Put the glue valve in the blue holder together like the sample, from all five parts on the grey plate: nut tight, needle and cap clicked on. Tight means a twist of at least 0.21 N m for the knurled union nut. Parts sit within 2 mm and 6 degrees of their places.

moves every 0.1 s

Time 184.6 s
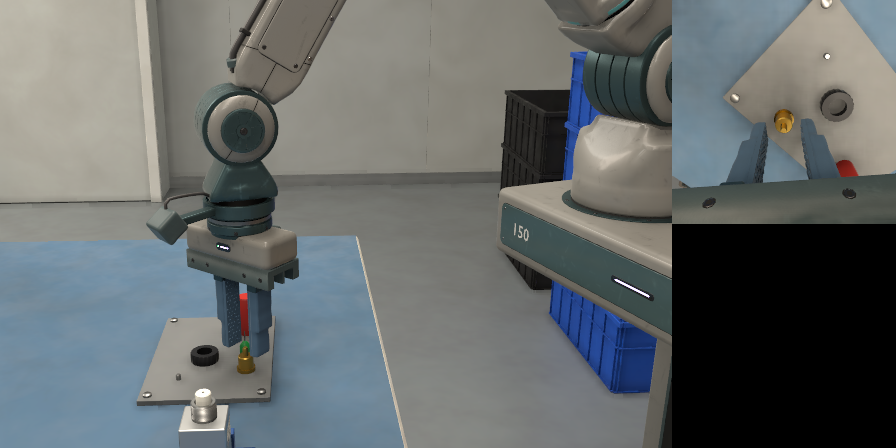C518 R476597427501600500420501560029e527468444

R500512500
R500506500
hold
hold
R500500500500500500471
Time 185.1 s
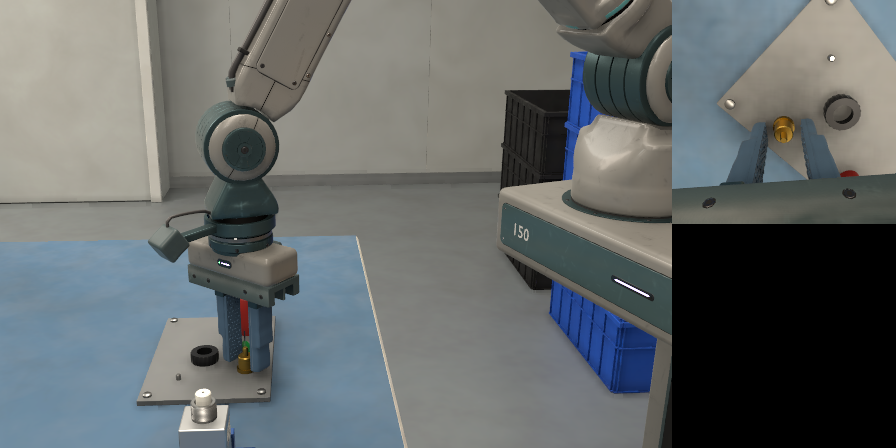C518 R476601427501600500420501560029e525470443

R500500500
hold
hold
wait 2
R500489500
R500476499
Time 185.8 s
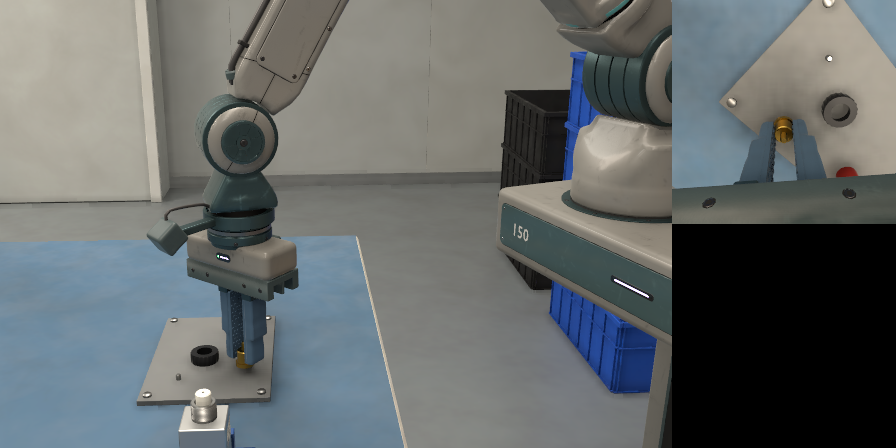C518 R476597426501600500420501560015e526469444

R500464494
R499458487
R498463472
R498472458
R497482450
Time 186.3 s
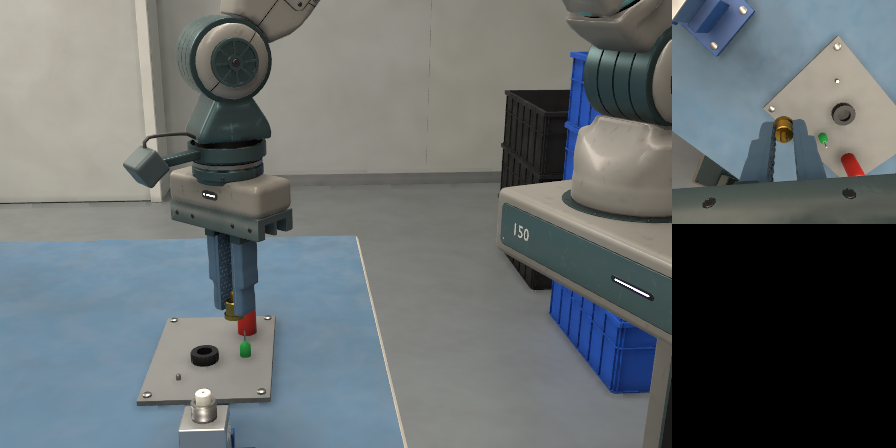C518 R475579412501600500420501561015e535462441

R497487448
R497489447
R498490447
R498493450
R498497456500500501500
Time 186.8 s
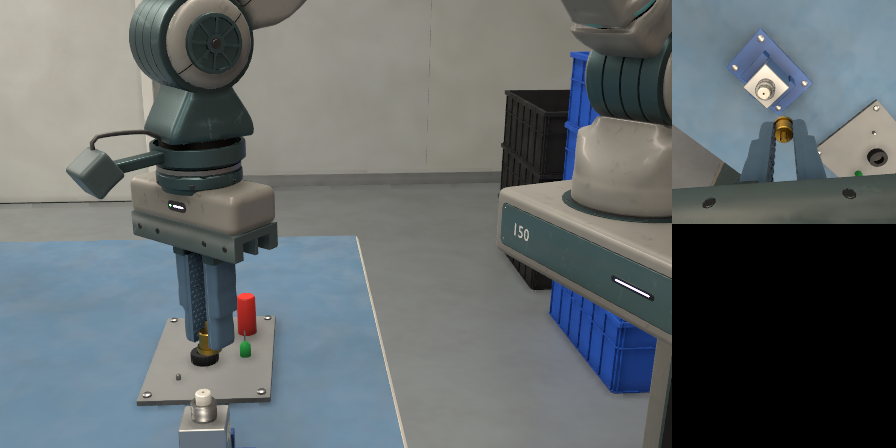C518 R474574384501600501420500560015e536469428

R498506472
R499513488
R499510497
hold
hold
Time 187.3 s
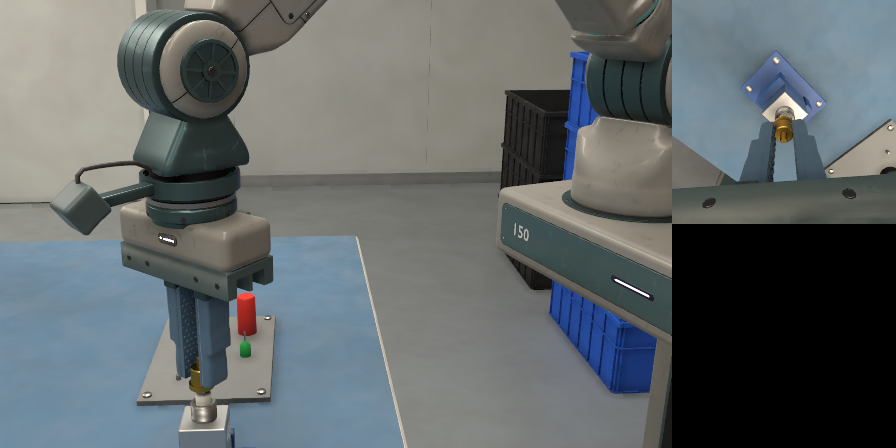C518 R474577378500600501420500560015e534474424

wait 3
R500500501
R500501501
R500504501
R500507500
R500508500
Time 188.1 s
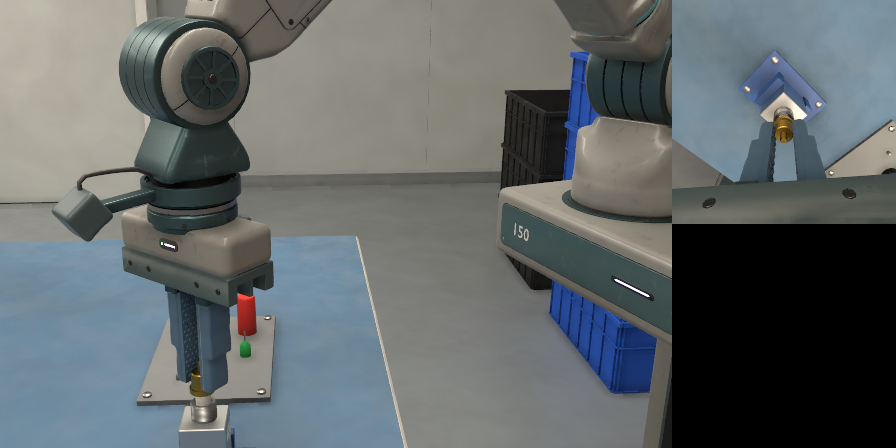C518 R473579378500600501420500560015e534474423

R500507500
R500504500
hold
hold
R500500500500500500515
